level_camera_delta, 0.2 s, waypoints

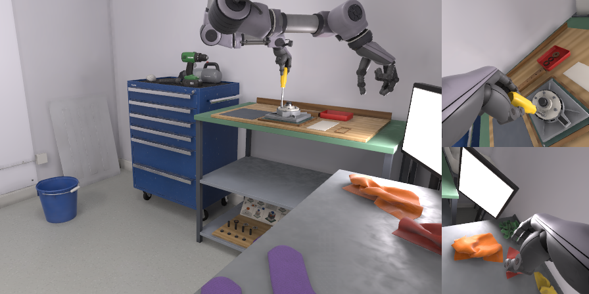R 441 124 1007, 0 100 0, 100 0 -3, 41, tips 15 19 124, 23 75 126, 5 75 125, -11 40 66, -27 38 59. L 322 141 1810, -5 100 4, -60 1 -80, 19, tips 16 -29 124, 22 -64 125, 5 -61 125, -12 -43 56, -28 -40 50. Base. Camera 1243, 0 29 96, 100 -1 0

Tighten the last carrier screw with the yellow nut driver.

R500500499500500500501t500500500i500500500m500501500r500500500l500500500 L500499499502458501485t504464484i498525489m500512494r500500500l500500500 B500500500
